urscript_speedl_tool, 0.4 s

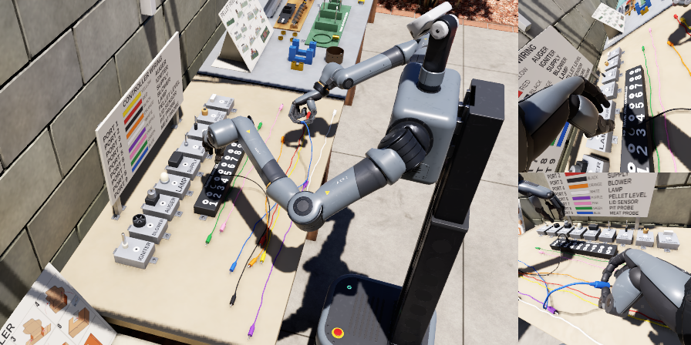R 188 1226 1646, -6 76 -65, -97 11 22, 0, tips 16 34 107, 25 55 109, 6 45 64, -14 43 57. L -108 1186 1415, -9 99 8, 26 10 -96, 25, tips 17 -26 124, 25 -68 125, 6 -68 124, -13 -40 67. Base. Camera 1361, 2 66 75, 100 -3 0

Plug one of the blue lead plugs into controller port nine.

speedl(in_tool([0.146, 0.065, 0.023, 0.23, 0.58, -0.34]), a=5) # right
rq_move(254) # right
set_thumb([0.002, 0.002, -0.002]) # right
set_index([0.000, 0.000, 0.000]) # right
set_middle([0.000, 0.000, 0.000]) # right
set_ring([0.000, 0.000, 0.000]) # right
speedl(in_tool([0.065, -0.022, -0.131, -0.05, -0.30, 0.01]), a=5) # left
rq_move(189) # left
set_thumb([0.000, 0.000, 0.000]) # left
set_index([0.000, 0.000, 0.000]) # left
set_middle([0.000, 0.000, 0.000]) # left
set_ring([0.000, 0.000, 0.000]) # left
set_base([0.000, 0.000, 0.000])
